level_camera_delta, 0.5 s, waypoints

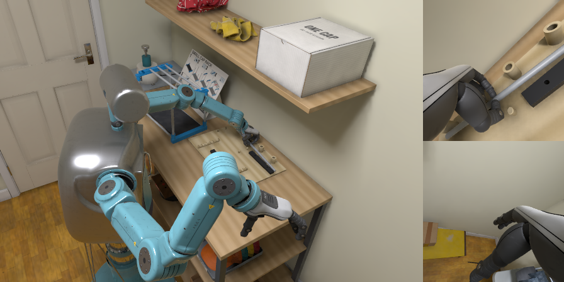R 155 609 450, 9 100 0, 100 -9 -1, 96, tips 15 -12 123, 21 106 124, 4 106 125. L 250 1106 1378, 0 100 0, -86 0 -51, 1, tips 18 -34 106, 19 -56 108, 6 -44 68. Base. Camera 1122, 2 62 78, 100 -4 0

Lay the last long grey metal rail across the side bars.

R500500500 L500487500500500500499t500491496i501509495m500500496
